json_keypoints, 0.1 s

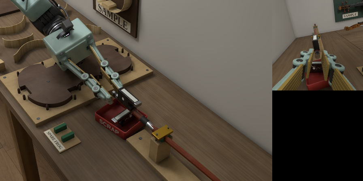R 955 -167 75, 0 -99 -17, -95 6 -31, 24. Camera 548 -731 657, 50 58 -64, 78 -62 5
{"arm": {"points": [955.3, -48.7, 95.9, 975.5, -168.2, 82.1, 934.0, -165.7, 68.7]}}

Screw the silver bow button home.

{"arm": {"points": [954.4, -48.9, 97.1, 976.6, -166.6, 74.5, 932.9, -167.1, 76.1]}}
